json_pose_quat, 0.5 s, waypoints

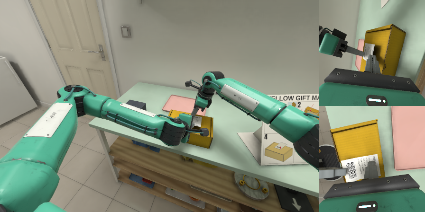R 708 55 104, -1 26 -96, 100 3 0, 0. L 618 51 107, 84 -24 -49, -51 -1 -86, 0. Base. Head 21 34. Camera 139 32 531, 77 29 -57, 35 -94 0
{"right": {"position": [0.708, 0.055, 0.104], "rotation": [0.095, -0.692, -0.710, -0.092], "gripper": 0.000}, "left": {"position": [0.618, 0.051, 0.107], "rotation": [0.271, -0.571, 0.649, -0.423], "gripper": 0.000}, "base": [0.000, 0.000, 0.000], "head": [0.359, 0.600]}

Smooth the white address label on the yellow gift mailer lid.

{"right": {"position": [0.708, 0.056, 0.095]}}
